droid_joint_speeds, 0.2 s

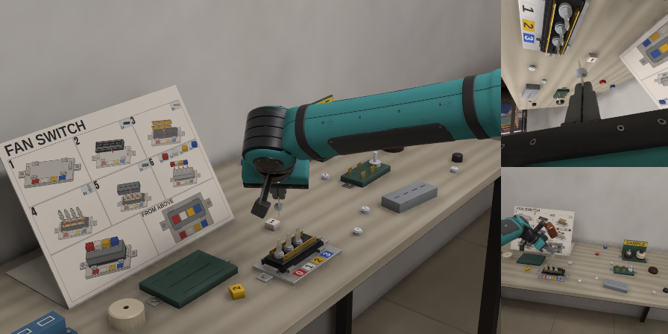R joints -5 -20 127 -45 63 86, 506 -106 136, 31 -61 -73, 89 45 1, 1. Camera -122 951 715, 50 -77 -39, -84 -54 -3

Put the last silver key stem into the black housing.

[0.08, 0.11, -0.09, 0.02, 0.40, 0.48, 1.00]
